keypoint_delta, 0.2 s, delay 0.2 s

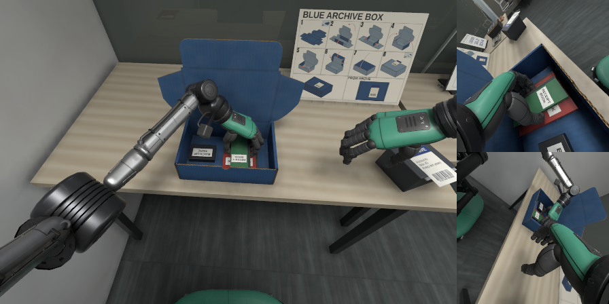R 293 363 263, 9 98 16, -97 5 23, 63, tips 15 8 125, 21 86 126, 4 86 126, -13 87 122, -28 87 109. L 40 501 398, 0 100 0, -100 0 6, 57, tips 15 -7 124, 21 -79 125, 4 -79 125, -13 -79 122, -27 -89 109. Base. Head 0 45. Camera 1295, 0 79 62, 100 0 0

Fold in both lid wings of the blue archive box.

R477490518513494524486498510t500493500i500506500m500506500r500506500l500504499 L500496500485500501515500499t500504500i500490500m500490500r500489500l499492497 B500500500 E501500
